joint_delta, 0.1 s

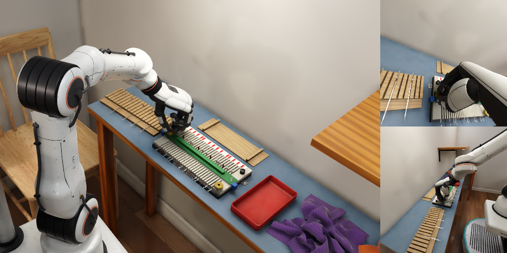R joints -33 -5 123 -55 53 63, 516 186 62, -1 -1 -100, 95 -32 -1, 7, tips 20 51 176, 34 82 179, 9 78 176, -14 57 94, -30 56 84. Torso joints 339. Base. Camera -182 -648 936, 53 57 -62, 77 -63 8

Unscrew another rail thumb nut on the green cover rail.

R518474521534442439508t501500500i499500499m501516507r500500500l500500499 B500500500
